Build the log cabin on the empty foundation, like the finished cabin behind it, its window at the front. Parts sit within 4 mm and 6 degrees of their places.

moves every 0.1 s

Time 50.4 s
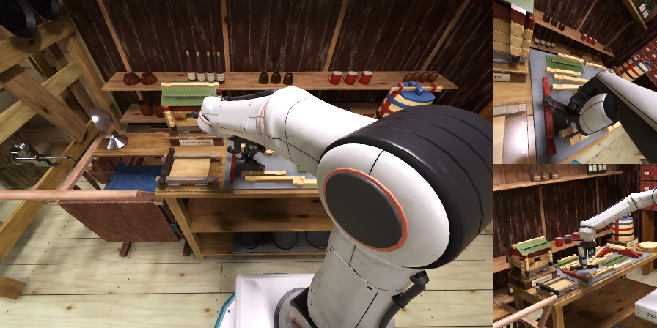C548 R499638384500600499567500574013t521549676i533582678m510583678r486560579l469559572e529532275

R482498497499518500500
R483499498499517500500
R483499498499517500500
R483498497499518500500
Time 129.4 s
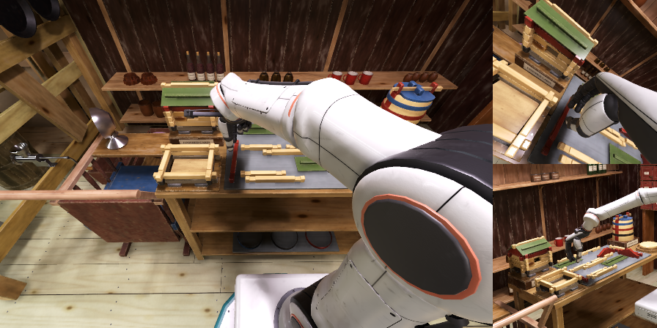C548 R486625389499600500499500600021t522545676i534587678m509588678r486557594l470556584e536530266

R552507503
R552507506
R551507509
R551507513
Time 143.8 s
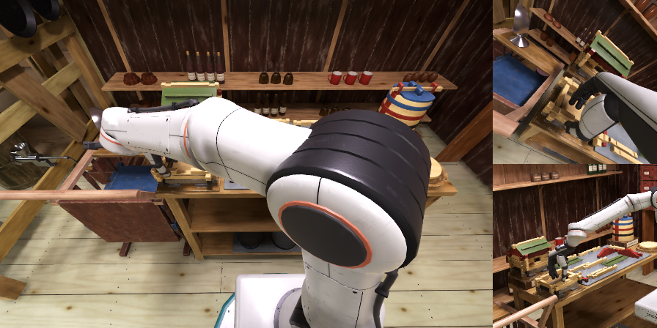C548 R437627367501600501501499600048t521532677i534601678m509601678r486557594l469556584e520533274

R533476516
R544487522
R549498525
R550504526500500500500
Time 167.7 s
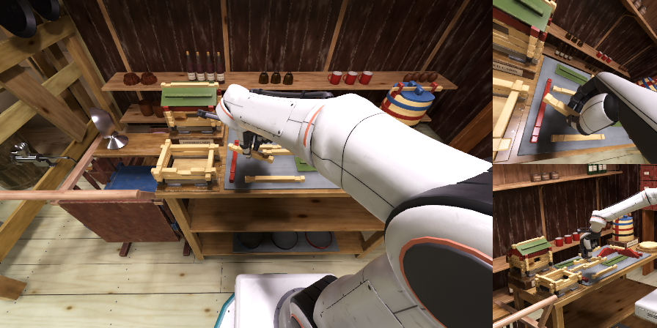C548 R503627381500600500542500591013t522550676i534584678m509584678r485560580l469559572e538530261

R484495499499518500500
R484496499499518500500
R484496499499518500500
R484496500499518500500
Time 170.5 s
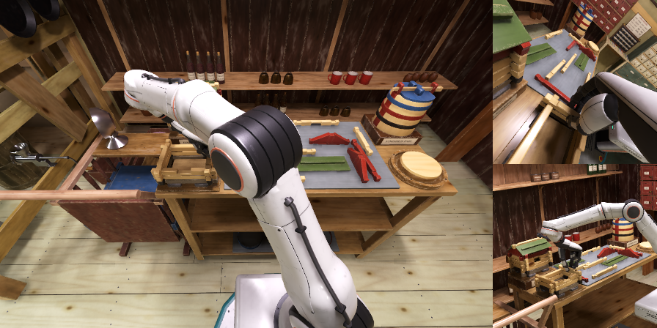C548 R468630380500600500600500503013t522550676i534584678m509584678r485560580l469559572e503548299

R501503499
Rt500517495i498490497r500501499
hold
hold
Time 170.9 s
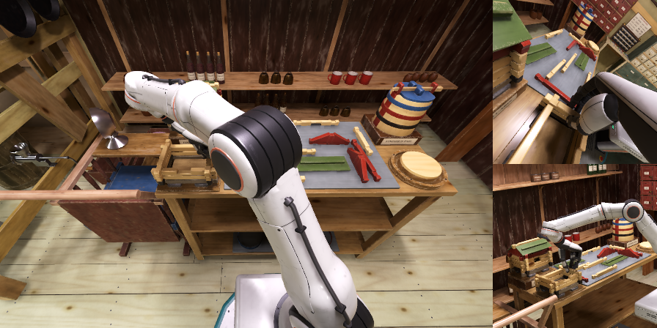C548 R468631380500600500600500503013t521549676i533584678m509583678r486561579l469559572e503548299

R501500499501500499500t500509497i499495498m500496498
Rt500501500i500501500m500501500r500499500
Rt500499500
Rt500499500i500502500m500502500
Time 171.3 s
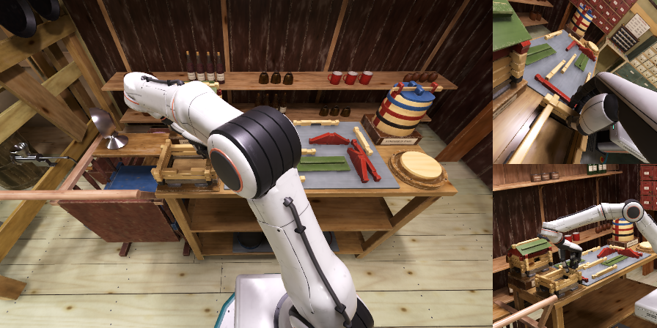C548 R468631380501600501600499503016t521548677i533585678m509585678r486560579l469559572e502548299

Rt500499500i500502500m500502500
Rt500498500i500503500m500503500r500501500
Rt500495500i500505500m500505500r500498503l501498504
Ri500503500r500498509
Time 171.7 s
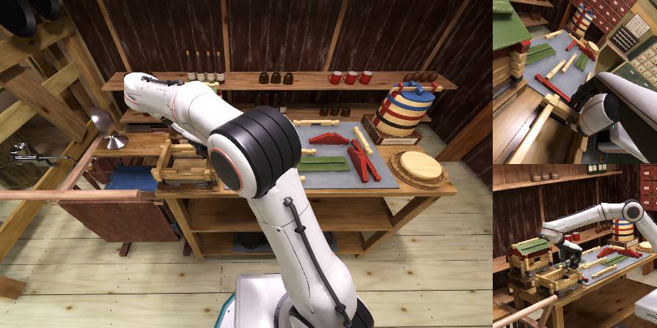C548 R468631380501600501600499503022t521545677i533588678m509588678r486559580l469558573e502548299

Rr500498506l501497505
R501495499t501500500m501500500r500499504l501499506
R501486499t500501500m500499500r500500503
R505478502500499500500r500500503l500500504
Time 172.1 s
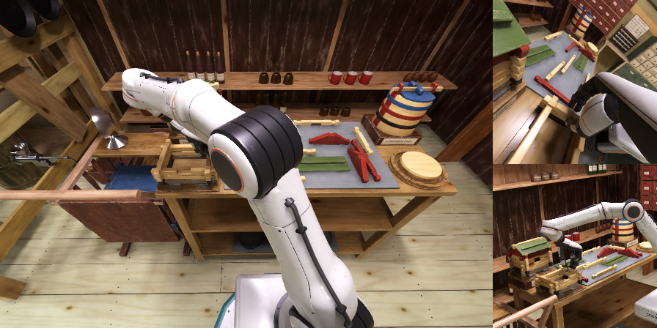C548 R468627380501600501600499503026t521543677i533590678m509590678r486557589l470556581e503547299

R518477509r500500503
R532482517500498500500r500500503l500500503
R541492523500495500500r500500503
R545500525500492500500r500500503l501500502
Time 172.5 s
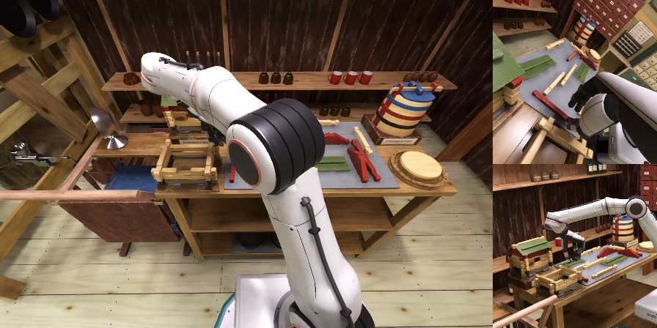C548 R482622389501600500600499509025t521543677i533590678m509590678r486557592l469556584e509544298

R546504526500489500500
R547505526501486500500
R546505525501483499500
R542504523501482499500
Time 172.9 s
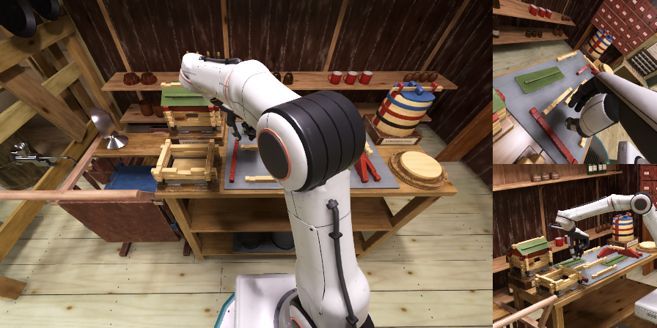C548 R501624400501600499595500531025t521543677i533590678m509590678r486557594l470556585e518540296

R542504523502482500500
R542503523502482500500
R542503523501481500500
R541504523501481500500
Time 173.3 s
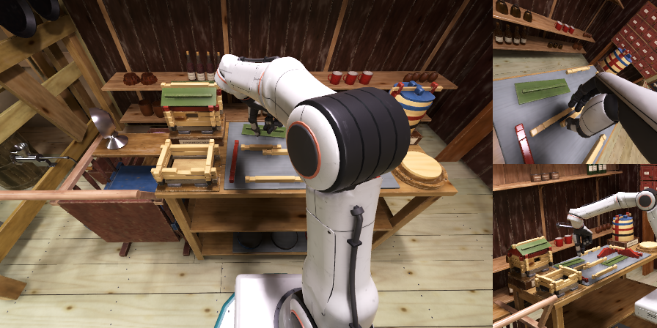C548 R519627410500600499582501557025t521543677i533590678m509590678r486557594l470556585e526537293

R542504523502482500500
R541504523502482500500
R541504523502482500500
R541504523502482500500
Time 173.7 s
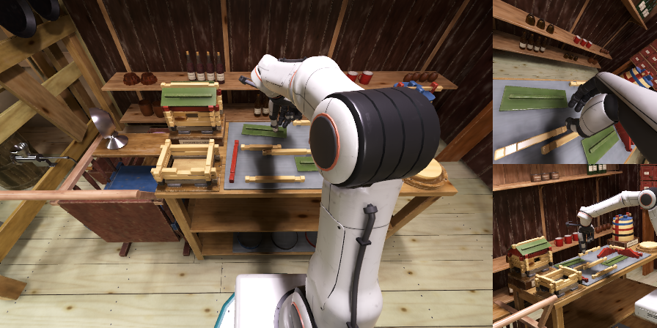C548 R537629420500600499564501577025t521543677i533590678m509590678r486557594l470556585e533537293

R542504523502482500500
R541504522502482500500
R541504522502482500500
R542504524502482500500
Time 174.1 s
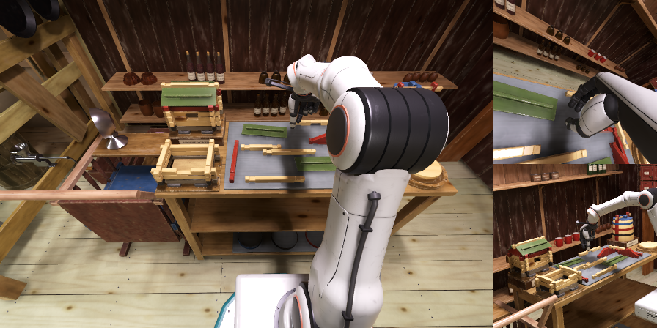C548 R555631431500600499540501592025t521543677i533590678m509590678r486557594l470556585e539539298

R542504523501482500500
R540504522501483500500
R542504524502484500500
R546506526502484500500
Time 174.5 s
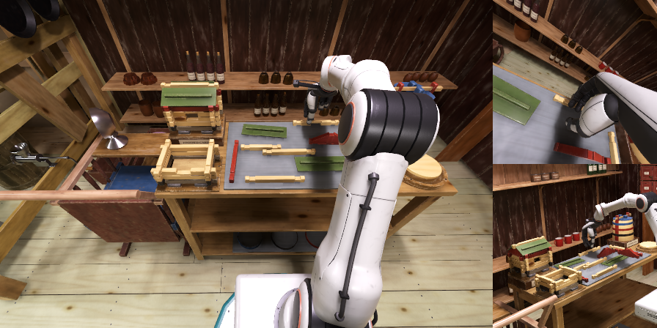C548 R573633441500600498515502599025t521543677i533590678m509590678r486557594l470556585e548545308

R546506526501486501500
R546506526501489501500
R542506524502493500500
R537508521502496500500
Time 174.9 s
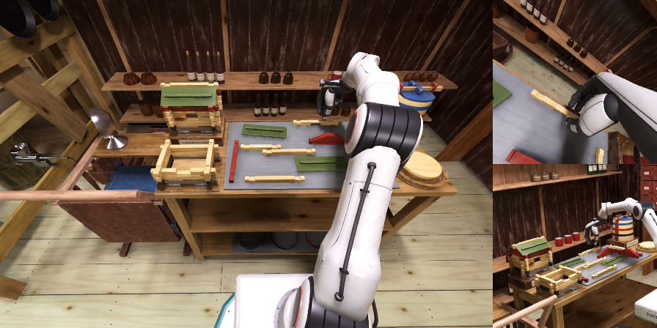C548 R592636452500600499500501600025t521543677i533590678m509590678r486557594l470556585e560559321

R526510516
R515511509
R506505504
hold
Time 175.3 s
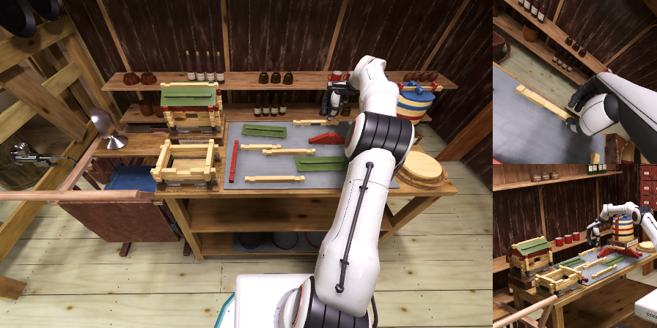C548 R598640455500600499499501600025t521543677i533590678m509590678r486557594l470556585e565568327

hold
R499499499
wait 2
R499499499
R498499499
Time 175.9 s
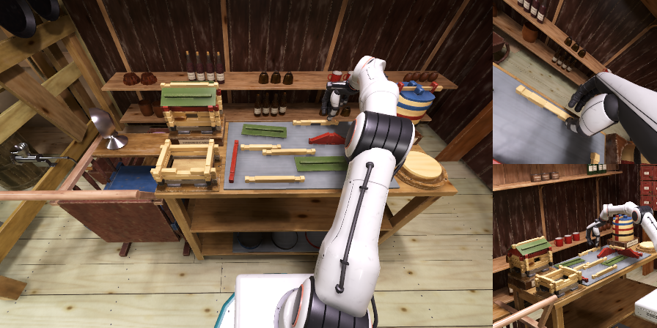C548 R598640455500600500500500600025t521543677i533590678m509590678r486557594l470556585e565567327

hold
hold
R500500499
R500506499
R500512499
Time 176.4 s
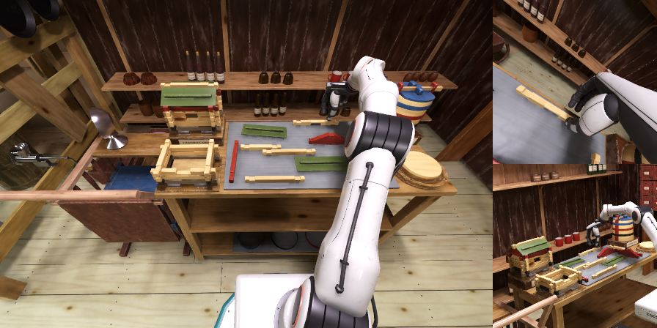C548 R598641456500600500500500600025t521543677i533590678m509590678r486557594l470556585e565567327

R500515499
R500514499
R500513499
R499511499
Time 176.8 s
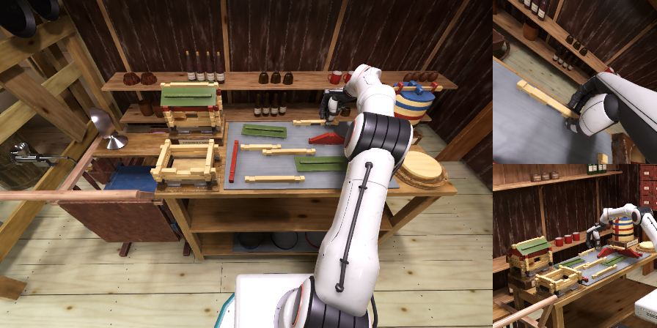C548 R598648455500600500500500600025t521543677i533590678m509590678r486557594l470556585e565568327

R499506499
hold
R500498499
R500499499t500505500i500496500m500495500
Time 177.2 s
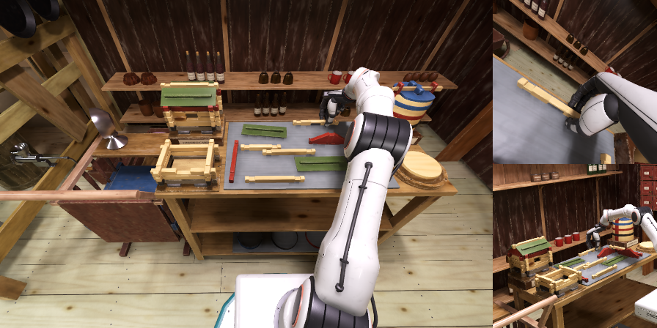C548 R598649455500600500500500600025t521544677i533590678m509589678r486557594l470556585e565568328

hold
Rt500505500i500496500m500495500
Rt500505500i500496500m500495500
Rt500500499i500496500m500500499
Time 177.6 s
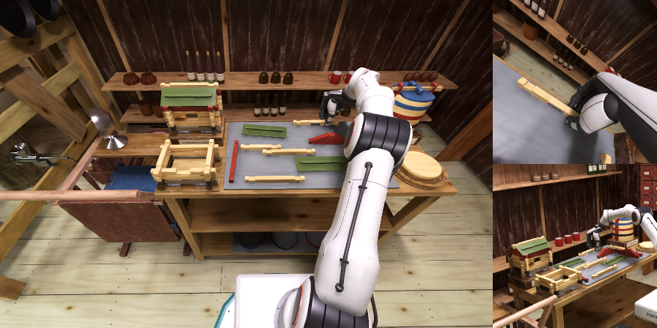C548 R598650455500600500500500600015t521548677i533585678m509584679r486557594l470556585e565569328

Rt500499500i500495500m500501500
Rt501508498i500498499m500496499r500500499l500500499
Rt502517496i499496498m500492498r500500496l500500496
Rt502522493i499494497m500490496l501500496
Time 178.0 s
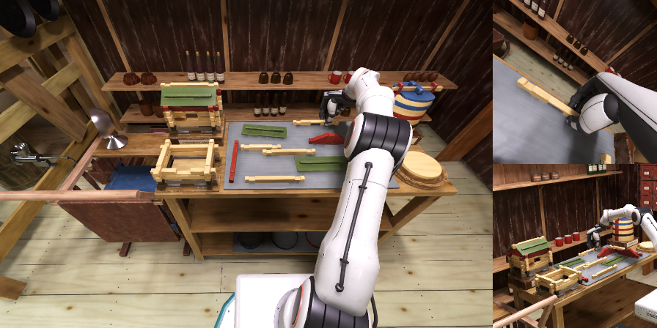C548 R598650455500600500500500600013t522550677i533584678m509584678r486557591l470556582e565569328

Ri498492497r500500496l501501496
Rt501519494i499491497m499490496r500500496l501501496
Rr500500496
Rr500501496l500501497
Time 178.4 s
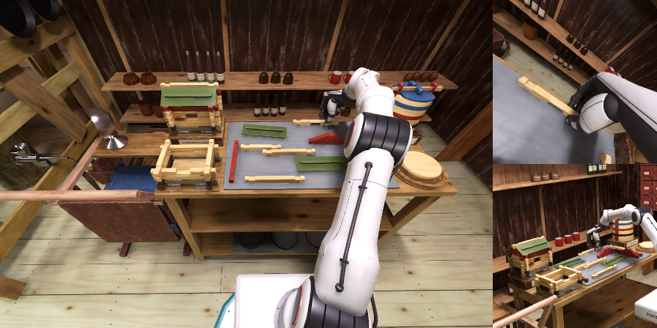C548 R598650455500600500500500600013t522550676i534584678m509584678r486557586l470557578e565569328

Rr500501496l500501497
hold
Ri498491497r499501496l500501497
hold
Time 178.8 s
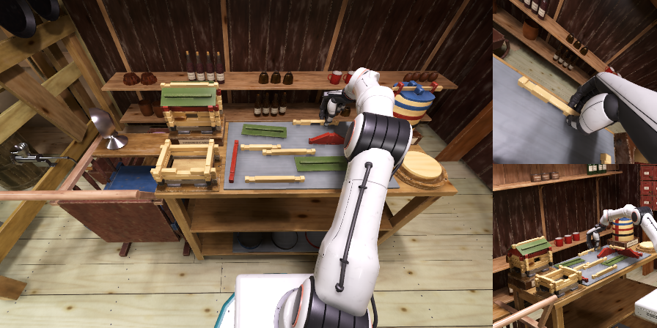C548 R598650455500600500500500600013t522550676i534584678m509584678r486558582l469558574e565568328

R500497499
R500492499m499490495r500502499l500501498
R500486499
R500482499
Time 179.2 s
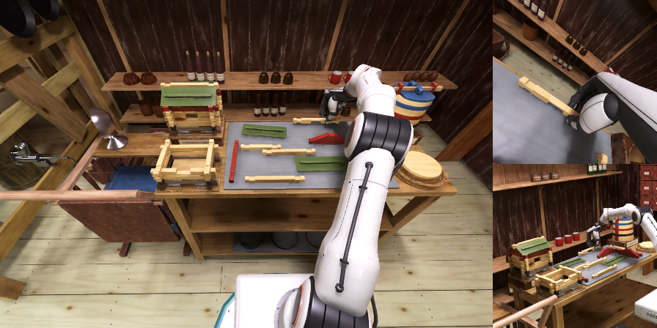C548 R598646455500600500500500600013t522550677i533584678m509583678r486560580l469560572e565568327

R499483499m500490496r499502499
R499486499
R499491499
hold
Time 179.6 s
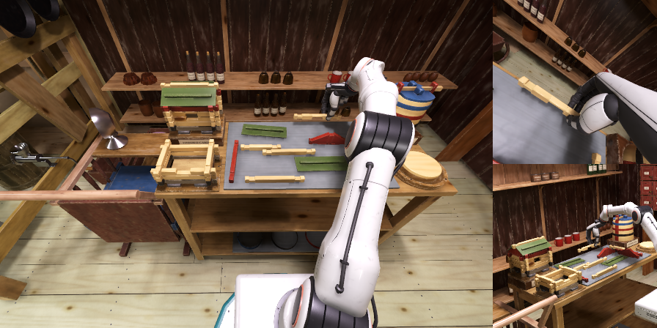C548 R598641455500600500500500600013t522550676i534584678m509584678r485561579l469560572e565567327

R500499499
hold
hold
R495490496
R488481492
